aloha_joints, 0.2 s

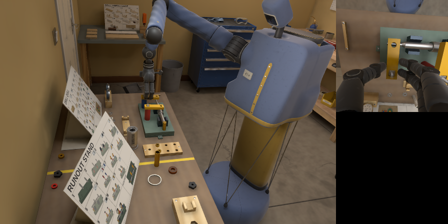R joints 131 59 -130 124 -76 14 82, 607 -394 118, -1 0 -100, 38 92 0, 30, tips 0 -26 176, 15 27 177, -15 26 178. Torso joints 597. Base. Camera 1328 717 845, -53 -66 -53, -81 58 8
[2.282, 1.027, -2.271, 2.166, -1.330, 0.248, 1.435, 0.20, 0.000, -0.026, 0.176, 0.015, 0.027, 0.177, -0.015, 0.026, 0.178, 0.597, 0.000, 0.000, 0.000]

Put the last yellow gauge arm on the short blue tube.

[2.300, 1.021, -2.276, 2.166, -1.331, 0.262, 1.437, 0.21, 0.000, -0.028, 0.176, 0.015, 0.027, 0.177, -0.015, 0.027, 0.178, 0.599, 0.000, 0.000, 0.000]
